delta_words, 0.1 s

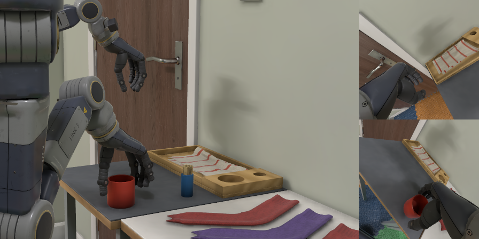R -121 369 1180, 0 100 -1, 66 1 75, 80, tips 15 -1 124, 21 94 125, 4 95 125, -13 94 122, -28 96 107. L -131 206 1549, 0 100 0, -87 0 -49, 20, tips 15 -29 124, 21 -64 126, 4 -64 126, -13 -65 122, -27 -67 109. Base. Camera 413, 0 19 98, 100 -1 0

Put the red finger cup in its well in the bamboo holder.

R down 1 tipaway 0 open 1t500500500i500500500m500500500r500500500l500500499 L right 0 close 1t500500500m500501500r500500500l500501500 B500500500
